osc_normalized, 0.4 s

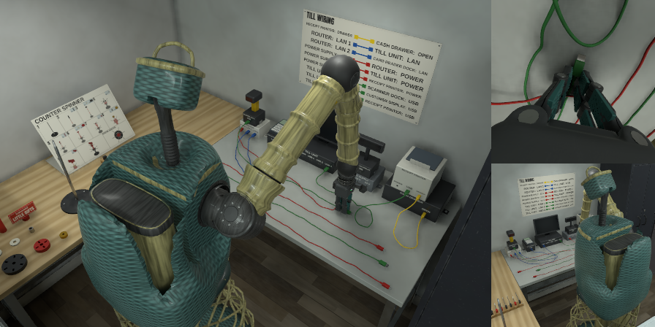R 632 -351 20, 0 -5 -100, -100 7 0, 15. Base. Camera -584 -715 1314, 62 44 -65, 56 -83 -3

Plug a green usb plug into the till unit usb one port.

[0.022, 0.279, 0.214, 0.000, 0.000, 0.000, 0.87, 0.000, 0.000, 0.000]
